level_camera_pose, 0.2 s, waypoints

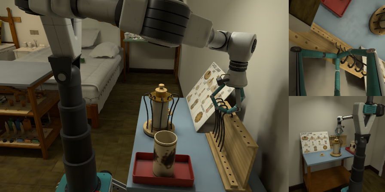R 336 414 709, 0 100 0, 2 0 100, 0, tips 0 -6 163, 3 5 166, -5 5 166. Base. Camera 601, 1 42 91, 100 -2 0
R584603427500600500502500600000t500500500i500500500m500500500 B500500500

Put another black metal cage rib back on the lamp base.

R584599428500600500504500600025t500520486i476484480m524485481
